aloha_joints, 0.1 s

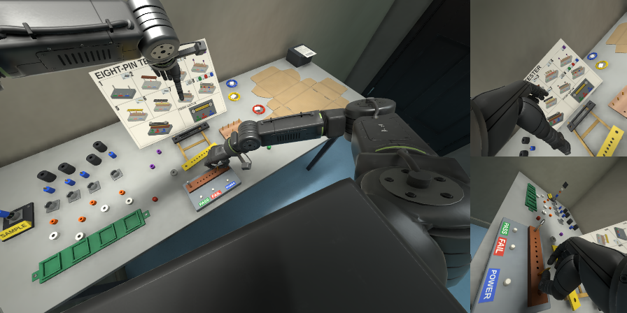R joints 56 52 -90 115 62 -34 -2, 409 -84 866, 1 8 -100, 38 92 7, 5, tips 14 27 90, 15 52 92, 5 37 61, -9 35 53, -18 33 48. L joints 111 10 -106 89 74 -71 84, 567 -47 1120, 0 0 -100, -100 0 0, 81, tips 13 10 103, 18 -89 104, 3 -90 105, -11 -90 102, -24 -88 86. Torso joints 781. Base. Camera 116 -29 1435, 47 -21 -86, -40 -92 0
[1.943, 0.171, -1.858, 1.546, 1.294, -1.243, 1.461, 1.00, 0.013, 0.010, 0.103, 0.018, -0.089, 0.104, 0.003, -0.090, 0.105, -0.011, -0.090, 0.102, -0.024, -0.088, 0.086, 0.986, 0.914, -1.572, 2.006, 1.082, -0.593, -0.042, 0.06, 0.014, 0.027, 0.090, 0.015, 0.052, 0.092, 0.005, 0.037, 0.061, -0.009, 0.035, 0.053, -0.018, 0.033, 0.048, 0.781, 0.000, 0.000, 0.000]

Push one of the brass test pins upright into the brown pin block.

[1.944, 0.171, -1.857, 1.546, 1.295, -1.244, 1.461, 1.00, 0.013, 0.010, 0.103, 0.018, -0.089, 0.104, 0.003, -0.090, 0.105, -0.011, -0.090, 0.102, -0.024, -0.088, 0.086, 1.028, 0.959, -1.588, 2.054, 1.102, -0.598, -0.039, 0.06, 0.015, 0.026, 0.090, 0.015, 0.052, 0.091, 0.005, 0.037, 0.062, -0.009, 0.034, 0.054, -0.017, 0.033, 0.049, 0.781, 0.000, 0.000, 0.000]
